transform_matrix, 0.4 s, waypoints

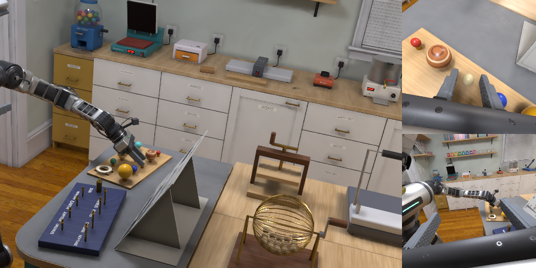R 372 -97 1257, -26 96 -7, 95 27 13, 110. L 485 496 924, 61 39 -69, 54 -84 0, 40. Camera 1536 -968 1826, -45 81 -39, 84 53 13
right matrix: -0.143 0.955 -0.261 0.372 0.033 0.268 0.963 -0.097 0.989 0.129 -0.070 1.257; gripper: 0.110
left matrix: 0.580 0.538 0.612 0.485 0.368 -0.843 0.393 0.496 0.727 -0.003 -0.687 0.924; gripper: 0.040

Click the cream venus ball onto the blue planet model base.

left matrix: 0.579 0.538 0.613 0.486 0.368 -0.843 0.392 0.497 0.728 -0.002 -0.686 0.914
